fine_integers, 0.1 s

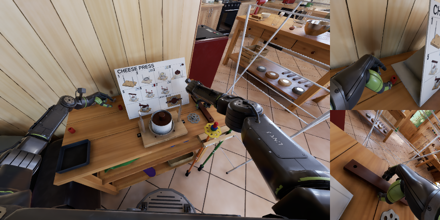R 652 -226 16, 0 -2 -100, 33 -94 2, 46, tips 15 16 124, 24 77 125, 6 77 125, -10 40 66, -22 39 59. L 615 363 71, 17 -69 -70, -97 -22 -2, 23, tips 15 -20 124, 15 -73 126, 6 -43 74, -10 -40 66, -22 -39 60. Base. Head 2 49. Camera 102 5 603, 66 2 -75, 3 -100 0
65206,-22585,1588,30735,5295,-86,4591,1518,1628,12425,2363,7715,12526,617,7723,12494,-966,4049,6576,-2163,3946,5924,61535,36323,7129,19734,-15810,8438,2349,1484,-1976,12411,1533,-7326,12580,609,-4323,7428,-992,-4016,6583,-2169,-3871,5999,0,0,0,336,8520

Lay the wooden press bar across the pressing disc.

65292,-22590,1554,30736,5291,-88,4053,1519,2128,12425,2363,7215,12526,617,7323,12494,-970,4043,6505,-2147,3947,5935,61540,36323,7125,19731,-15810,8443,2339,1510,-1986,12438,1522,-7348,12582,601,-4321,7403,-993,-4019,6563,-2125,-3869,5957,4,-19,1,308,8509
